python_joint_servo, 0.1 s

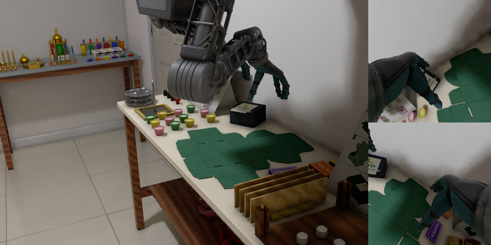R joints -34 19 -33 139 -21 -73 40, 260 -96 1028, -7 10 -99, 100 -2 -8, 96, tips 15 -12 123, 21 106 124, 4 106 125, -13 107 122. L joints 23 55 -85 141 -10 -85 88, 274 135 1032, 1 0 -100, -100 0 -1, 96, tips 15 12 123, 21 -106 124, 4 -106 125, -13 -107 122. Torso joints 590. Base. Camera -488 -1181 1427, 35 87 -35, 92 -40 -5
right.servo_j([-0.589, 0.323, -0.573, 2.430, -0.362, -1.266, 0.700])
right.gripper.move(0.096)
right.move_thumb(0.015, -0.012, 0.123)
right.move_index(0.021, 0.106, 0.124)
right.move_middle(0.004, 0.106, 0.125)
right.move_ring(-0.013, 0.107, 0.122)
left.servo_j([0.407, 0.961, -1.487, 2.455, -0.180, -1.488, 1.535])
left.gripper.move(0.096)
left.move_thumb(0.015, 0.012, 0.123)
left.move_index(0.021, -0.106, 0.124)
left.move_middle(0.004, -0.106, 0.125)
left.move_ring(-0.013, -0.107, 0.122)
torso.move(0.590)
base.move(0.000, 0.000, 0.000)

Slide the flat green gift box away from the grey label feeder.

right.servo_j([-0.458, 0.420, -0.708, 2.389, -0.287, -1.402, 0.904])
left.servo_j([0.407, 0.961, -1.487, 2.453, -0.179, -1.486, 1.536])
